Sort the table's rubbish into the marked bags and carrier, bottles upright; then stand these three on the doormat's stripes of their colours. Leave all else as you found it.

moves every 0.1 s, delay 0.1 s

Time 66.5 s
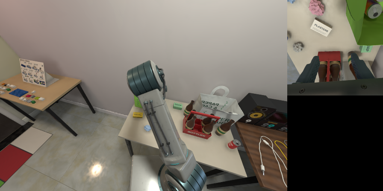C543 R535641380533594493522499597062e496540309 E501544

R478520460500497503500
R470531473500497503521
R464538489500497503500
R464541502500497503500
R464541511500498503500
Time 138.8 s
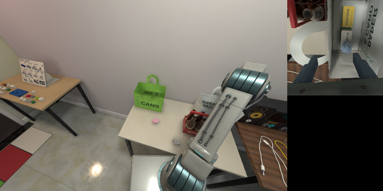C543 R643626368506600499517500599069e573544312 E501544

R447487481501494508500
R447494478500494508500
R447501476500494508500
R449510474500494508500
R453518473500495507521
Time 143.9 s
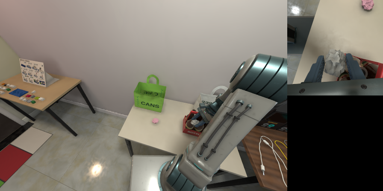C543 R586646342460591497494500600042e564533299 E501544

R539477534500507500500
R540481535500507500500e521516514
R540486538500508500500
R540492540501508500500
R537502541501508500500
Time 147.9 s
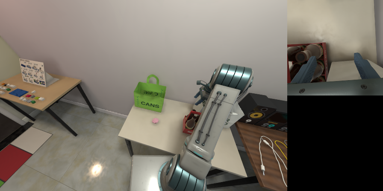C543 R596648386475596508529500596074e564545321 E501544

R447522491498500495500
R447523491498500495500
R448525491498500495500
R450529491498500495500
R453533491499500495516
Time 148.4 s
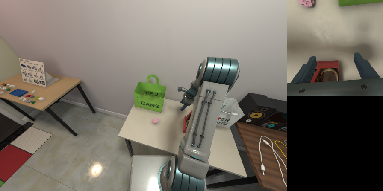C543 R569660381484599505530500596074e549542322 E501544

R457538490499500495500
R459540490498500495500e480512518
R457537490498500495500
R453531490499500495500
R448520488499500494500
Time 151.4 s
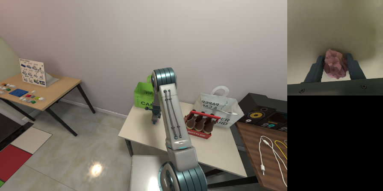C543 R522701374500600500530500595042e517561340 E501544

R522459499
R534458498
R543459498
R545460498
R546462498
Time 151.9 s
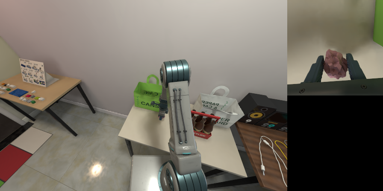C543 R538680373500600500530500595043e526546329 E501544

R547463500
R548464503e524485482
R548465505e523488484
R549467508e521492488
R549469509
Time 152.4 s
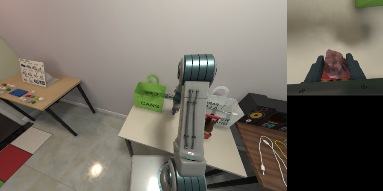C543 R563662375500600500530500595043e538539320 E501544

R550470512
R551471514
R551473515
R552475515
R553478515500499500500
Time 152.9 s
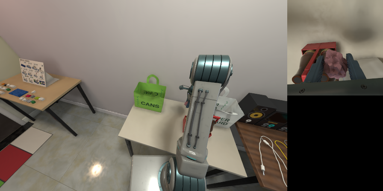C543 R589647381500600500530500595043e548540320 E501544

R554482515
R556485516
R556489515
R556497515
R554509514
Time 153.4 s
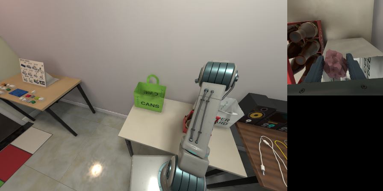C543 R617640389500600500529500596043e563551327 E501544

R543528511
R530544507
R515554504
R505558501
R500559500
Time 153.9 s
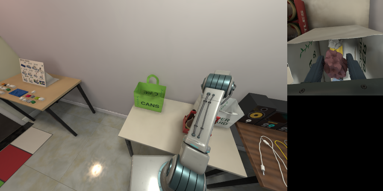C543 R631662392500600500529500596043e574567335 E501544

R499556499
R500545500
R500532500
R500516500
hold
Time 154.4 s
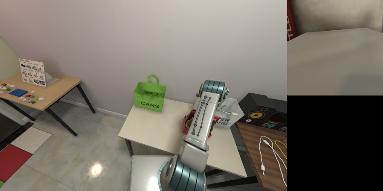C543 R631682392500600500529500596043e577577339 E501544

hold
hold
R500499500500500500528
R500496500
R500485500
R500473500
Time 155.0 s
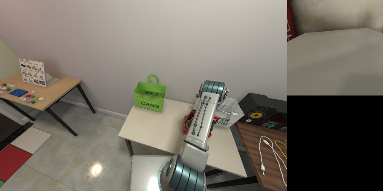C543 R631681392500600500529500596071e577576339 E501544

R500460501
R499451500
R499447499
R498448495
R494452486
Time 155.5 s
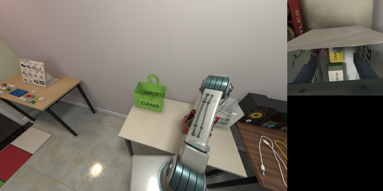C543 R630659392500600500529500596071e573564334 E501544

R490457476
R485464466
R482472460499501500469
R478479458
R475484458
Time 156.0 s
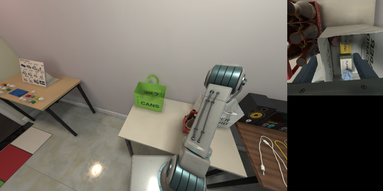C543 R624640377500600500530500596048e563545320 E501544

R471490459
R470496460
R472500468500501500500
R478503477
R488503488
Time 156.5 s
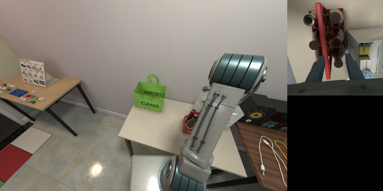C543 R610637358501600500531499595040e554533306 E501544

hold
hold
hold
R500510498
R499521497
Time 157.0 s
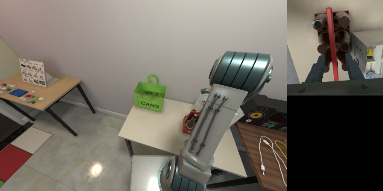C543 R608638356501600500531500595040e553532306 E501544

R500528497
R500528499
R500524499e510508509
R500519500
R500510499
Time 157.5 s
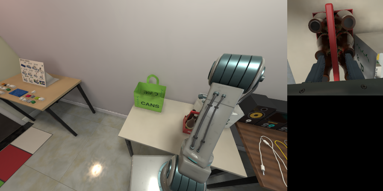C543 R608651355500600500531500595040e557536310 E501544

R500504500
hold
R500500500500500500460
hold
hold
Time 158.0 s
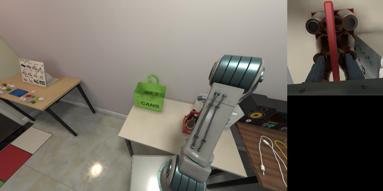C543 R608652355500600500531500595023e558536311 E501544

hold
hold
hold
R498489501
R495478501
R485468503
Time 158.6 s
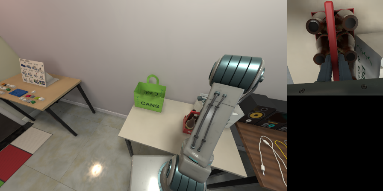C543 R607651355500600499531501595011e556535309 E501544

R475462504
R461467507
R453475508
R448486508
R448492509
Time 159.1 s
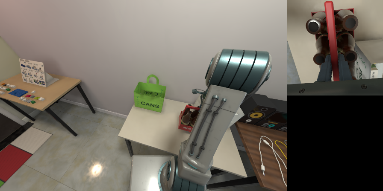C543 R590638358501600500531500595011e545529301 E501544

R448498509
R449501509
R455502507
R461501507
R471500505
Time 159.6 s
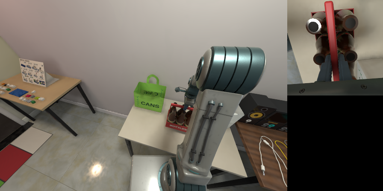C543 R565640362500600500531500595011e537527299 E501544

R480499503
R491497501
R497496500
hold
hold
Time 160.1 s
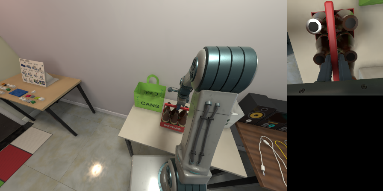C543 R558641364500600500531500595011e535527299 E501544

E507500
E527499
E557498
E591498
E622497
E644497
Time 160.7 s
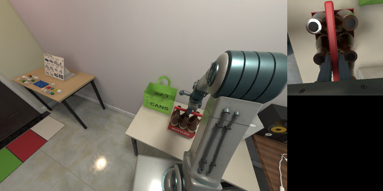C543 R588641345500600500552500585011e550527288 E515544

E657496
E658496
E648496
E627496
E597497
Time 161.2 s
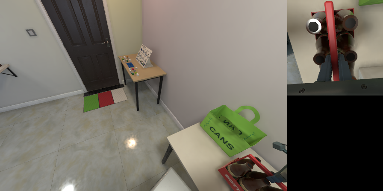C542 R641642246500600500597500524011e574528232 E559542

E560498
hold
hold
hold
hold
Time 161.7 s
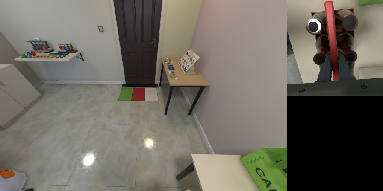C541 R640642206500600500600500497011e572528210 E575542

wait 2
E499501
E487502
E463504
E430507
E396511
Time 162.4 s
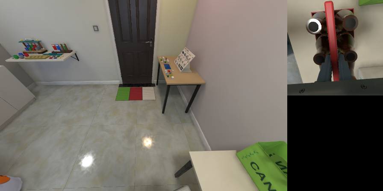C542 R642642223500600500600500508011e574528219 E568543

E368514
E349516
E340517
E343517
E357515
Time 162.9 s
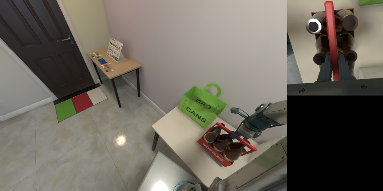C546 R608640325500600500568500573011e561526276 E526547

E382513
E415509
E450506
hold
hold
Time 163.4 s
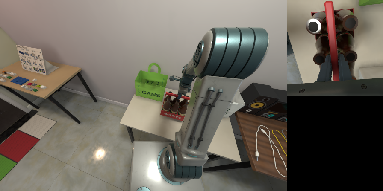C549 R557639366500600500530500595011e535525301 E501550

hold
hold
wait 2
B499500502
B492500510
B479500524
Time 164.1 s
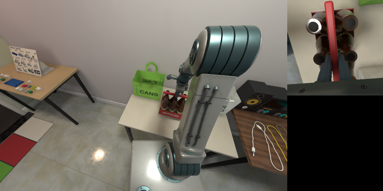C549 R556639366500600500529500596011e534525301 E500550

B465499541
R498494496 B453498556
R498494498 B444497567
B438496573
B434495577
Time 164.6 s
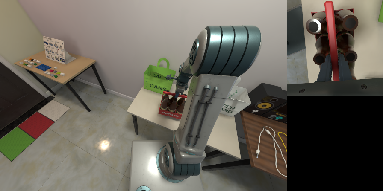C549 R555639366500600500529500596011e534525301 E500550

R500495499 B433495578
B435495575
B440496569
B448496560
B458497547
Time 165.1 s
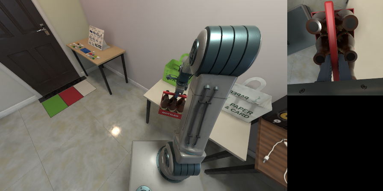C549 R555639367500600500529500596011e534525302 E500550

B470498533
R501496501 B484499516
R503496501500500499500 B497499506
B508499508
R500496501 B518499519
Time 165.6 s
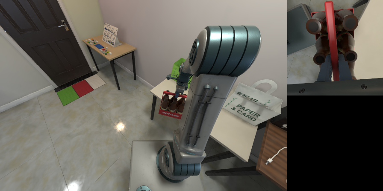C549 R556639367501600500529500596011e534525302 E500550

B527500534
B535501548
R498496501 B542502558
B550503564
B557504570
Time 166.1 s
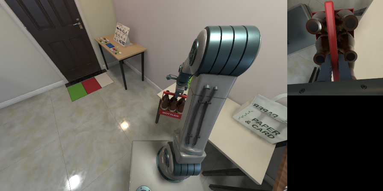C549 R555639367501600500529500596011e534525302 E500550

B563504577
B567505581
R499495499 B570506586
B573507589
R498495500 B575507589
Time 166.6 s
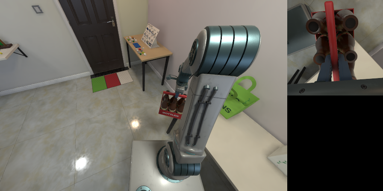C549 R555639366501600500529500596011e534525301 E500550

B575507587
B574507585
B572507582
B569506577
B564506571
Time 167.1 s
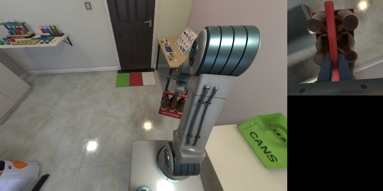C549 R555639366501600500529500596011e534525301 E500550

B559505564
R500495498 B552504557
B545503548
B537503540
R501494498 B529502531
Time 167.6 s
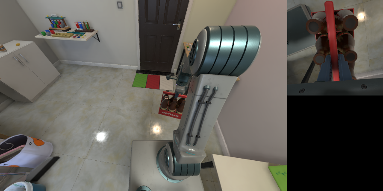C549 R555639366501600500529500596011e535525300 E500550

B520502520
B511502509
R502495498
B503502500
B508502500
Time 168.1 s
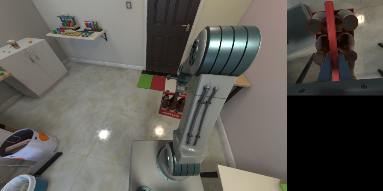C549 R556639366501600500529500596011e534525302 E500550

B514502500
R499496501 B519501496
B524501492
B529501490
B533501488
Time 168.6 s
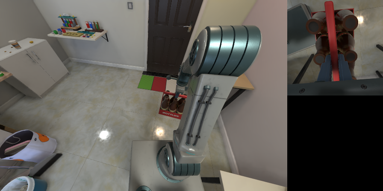C549 R556639366501600500529500596011e534525302 E500550

B537500485
B542500484
B546499483
B550499485
B553499484
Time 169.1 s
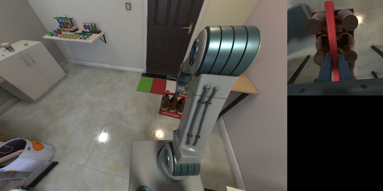C549 R556639366501600500529500596011e534525301 E500550

B557498486
B561498485
B564498487
B567498490
B569497489
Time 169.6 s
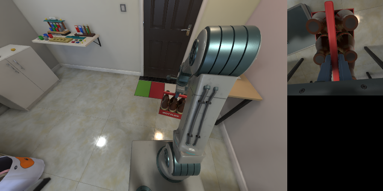C549 R556639366501600500529500596011e534525301 E500550

B572497490
B574497492
B576498495
B577498494
B578498494
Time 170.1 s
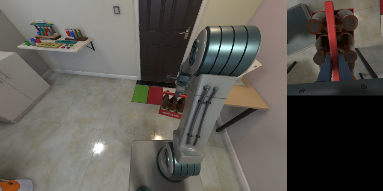C549 R556639366501600500529500596011e534525301 E500550

B579498494
B580498495
B581499495
B581499495
B580499494
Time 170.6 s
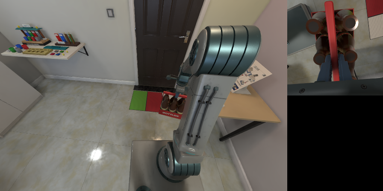C549 R556639366501600500529500596011e534525301 E500550

B579499493
B579499493
B578499494
B577499493
B575499494
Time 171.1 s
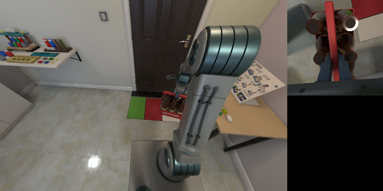C549 R556639366501600500529500596011e534525301 E500550

B573499494
B570499494
B568499495
B565499496
B562500497
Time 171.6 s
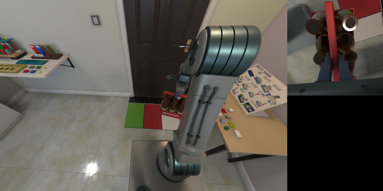C549 R556639366501600500529500596011e534525301 E500550

B559500497
B555500497
B552500495
B548500496
R500495499 B544500497
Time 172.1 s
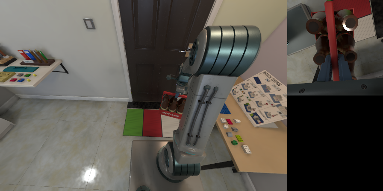C549 R556639366501600500529500596011e534525301 E500550

B539500497
B535500497
B531500497
B526500498
B521500498
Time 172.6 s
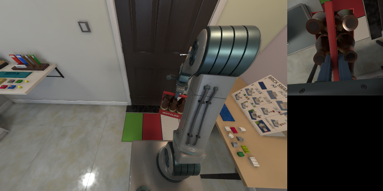C549 R556639366501600500529500596011e534525301 E500550

B516500498
B512500498
B507500498
hold
hold
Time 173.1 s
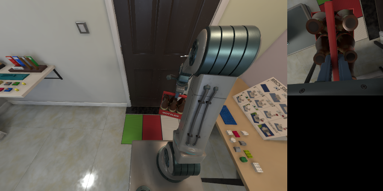C549 R556639366501600500529500596011e534525301 E500550

hold
hold
hold
hold
hold
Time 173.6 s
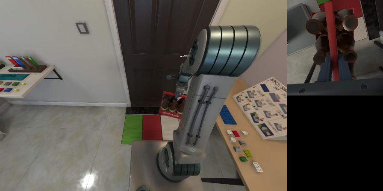C549 R556639366501600500529500596011e534525301 E500550

hold
R500498499
R500504499e500508497
R500512499e500516497
R500519500e500522498
R500523500e500523501
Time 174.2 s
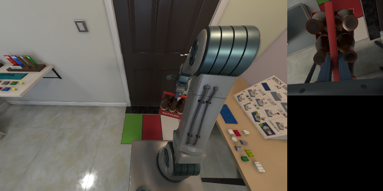C549 R556640366501600500529500596011e534525302 E500550

R500521499e500522499
R500519499e499521499
R500515499e499520497
R500517500e500521497
R500517500e500521497
